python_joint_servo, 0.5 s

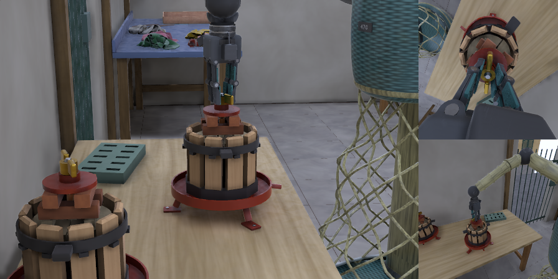R joints 116 9 55 93 -62 -61 -18, 731 114 1024, 0 0 -100, 100 -5 0, 26. Torso joints 718. Base. Camera 1421 1436 1363, -42 -86 -29, -90 44 0
arm.servo_j([2.027, 0.154, 0.953, 1.627, -1.090, -1.062, -0.318])
arm.gripper.move(0.026)
torso.move(0.718)
base.move(0.000, 0.000, 0.000)

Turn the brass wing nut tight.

arm.servo_j([2.026, 0.155, 0.955, 1.627, -1.091, -1.063, -0.337])
arm.gripper.move(0.050)
